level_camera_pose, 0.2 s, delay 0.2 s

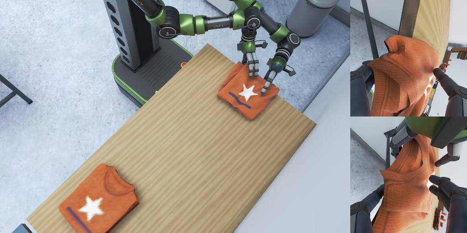R 337 1095 616, 11 53 -84, 7 -85 -52, 82, tips 0 -50 146, 12 48 146, -12 49 147. L 395 1106 540, -41 57 -71, -29 -82 -49, 101, tips 0 59 146, 12 -58 147, -12 -60 147. Base. Camera 1102, 0 94 35, 100 -1 0
R584774404511553416507415448082t500500500i500500500m500500500 L599777385459557429471418451101t500500500i500500500m500500500 B500500500

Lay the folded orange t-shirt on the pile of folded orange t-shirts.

R585773406511553416507415448047t500518500i500481500m500481500 L600775387459557429471418451067t500481500i500517500m500517500
